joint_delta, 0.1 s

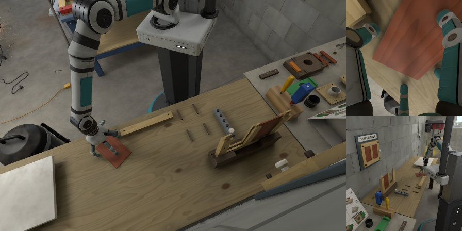R joints 12 66 80 1 33 24, 646 -119 17, 0 1 -100, 81 -59 0, 127, tips 0 -72 147, 84 -30 146, 42 58 147, -42 57 146, -118 -38 124. Torso joints 812. Base. Camera 805 416 906, -43 -26 -86, -41 91 -7

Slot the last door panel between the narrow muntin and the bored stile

R523488531490483580499t500500500i494503503m500500500r500500500l500500500 B500500500
